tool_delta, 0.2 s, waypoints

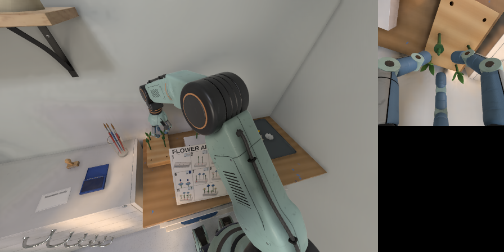R -155 529 458, -1 100 0, -100 -1 -10, 34, tips 0 -25 146, 22 13 146, -22 12 146. Base. Camera 1509, 0 72 69, 100 0 0

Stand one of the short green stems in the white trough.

R502496517500500500501t500500500i500500500m500500500 B500500500
